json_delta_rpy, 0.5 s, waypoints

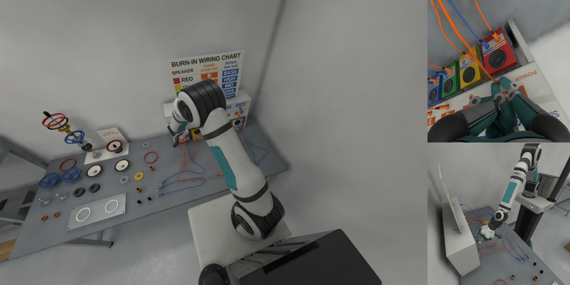R 704 152 179, 61 -11 -78, 79 5 61, 22, tips 0 38 61, -16 11 73, 8 2 143, -10 2 143, 11 1 75. Base. Camera 11 164 918, 57 -20 -79, -33 -94 0

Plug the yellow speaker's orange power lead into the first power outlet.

{"arm": {"position": {"x": -0.3, "y": 0.3, "z": -0.9}, "rotation": {"roll": 0.1, "pitch": -0.3, "yaw": 0.0}, "grip": 0.18, "thumb": {"thumb_x": 0.0, "thumb_y": -2.0, "thumb_z": 23.0}, "index": {"index_x": 21.6, "index_y": -12.8, "index_z": -49.2}, "middle": {"middle_x": -2.0, "middle_y": 10.0, "middle_z": 4.0}, "ring": {"ring_x": 3.2, "ring_y": 12.2, "ring_z": 4.2}, "little": {"little_x": -16.0, "little_y": 4.1, "little_z": -55.5}}, "base": {"forward": 0.2, "left": 0.0, "turn_left": 0.0}}
